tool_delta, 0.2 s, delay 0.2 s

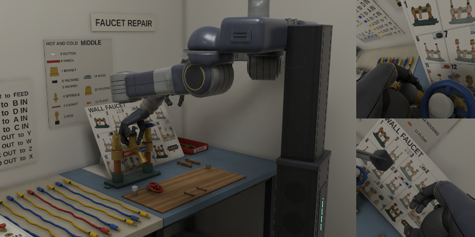R -15 288 1710, 0 100 0, -88 0 48, 30, tips 15 24 124, 24 69 125, 7 69 125, -10 40 66, -22 39 60. L -171 410 1544, 0 100 0, 100 0 0, 23, tips 16 -29 124, 24 -67 125, 6 -66 124, -10 -40 61, -21 -40 55. Base. Camera 1380, 0 20 98, 100 0 0

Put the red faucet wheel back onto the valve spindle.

R500500500500500500499t500500500i500499500m500500500r500500500l501500499 L500500500500500532485t504461481i497521493m499520491r500499497l500499497 B500500500
